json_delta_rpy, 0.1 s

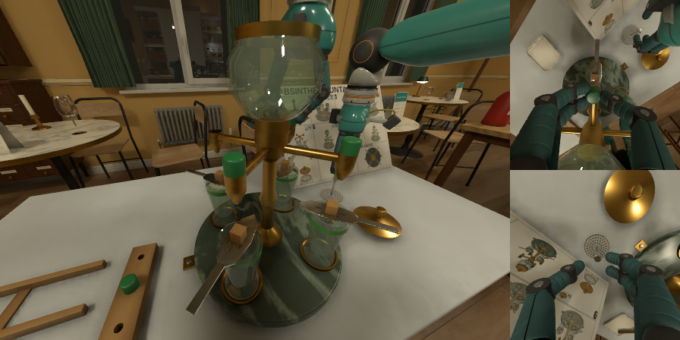R 582 -207 98, 0 0 -100, -91 42 0, 30, tips 0 -24 145, 12 23 147, -12 23 147. L 521 -62 233, 1 4 -100, -43 -90 -4, 11, tips 0 14 144, 12 -14 145, -12 -14 146. Base. Head 1 30. Camera 197 2 301, 87 2 -50, 2 -100 0

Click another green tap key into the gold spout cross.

{"right": {"grip": 0.24}, "left": {"position": {"x": 0.1, "y": -0.1, "z": -1.6}, "grip": 0.00, "thumb": {"thumb_x": 0.0, "thumb_y": -2.2, "thumb_z": -1.1}, "index": {"index_x": 0.0, "index_y": 1.9, "index_z": -0.3}, "middle": {"middle_x": 0.0, "middle_y": 1.6, "middle_z": -0.8}}}
